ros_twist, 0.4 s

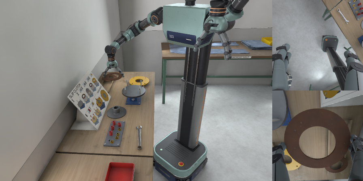R 349 -506 1004, 0 -1 -100, 67 -74 0, 126, tips 0 -83 140, 12 81 143, -12 81 142. L 411 362 1427, 0 0 -100, 0 -100 0, 126, tips 0 75 145, 12 -74 147, -12 -74 147. Base. Camera 1160 732 1699, -56 -66 -50, -74 67 -4

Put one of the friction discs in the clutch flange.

right_twist: {linear: {x: -0.042, y: 0.243, z: 0.032}, angular: {x: 0.00, y: 0.00, z: 0.00}}
right_gripper: {position: 0.126}
right_thumb: {thumb_x: 0.000, thumb_y: 0.000, thumb_z: 0.000}
right_index: {index_x: 0.000, index_y: 0.000, index_z: 0.000}
right_middle: {middle_x: 0.000, middle_y: 0.000, middle_z: 0.000}
left_twist: {linear: {x: 0.000, y: 0.000, z: 0.000}, angular: {x: 0.00, y: 0.00, z: 0.00}}
left_gripper: {position: 0.126}
left_thumb: {thumb_x: 0.000, thumb_y: 0.000, thumb_z: 0.000}
left_index: {index_x: 0.000, index_y: 0.000, index_z: 0.000}
left_middle: {middle_x: 0.000, middle_y: 0.000, middle_z: 0.000}
cmd_vel: {linear: {x: 0.000, y: 0.000}, angular: {z: 0.000}}
